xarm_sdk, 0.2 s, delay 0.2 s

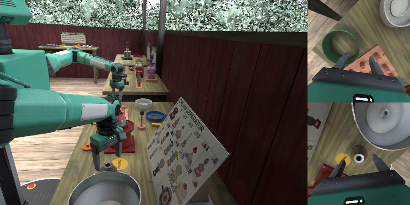R 465 -228 82, 0 0 -100, -70 -72 0, 87. L 462 468 78, 0 0 -100, 66 -75 0, 67. Base. Camera 532 -791 537, 15 92 -37, 99 -13 6
right.set_servo_cartesian([465.0, -227.7, 82.4, 179.9, -0.1, -44.1])
right.set_gripper_position(675)
left.set_servo_cartesian([461.6, 468.4, 78.3, -179.7, 0.0, 41.1])
left.set_gripper_position(517)
base.move(0.0, 0.0, 0.0)

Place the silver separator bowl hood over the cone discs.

right.set_servo_cartesian([462.5, -224.8, 70.7, 179.9, -0.1, -44.1])
left.set_servo_cartesian([461.5, 468.3, 78.3, -179.7, 0.0, 41.1])
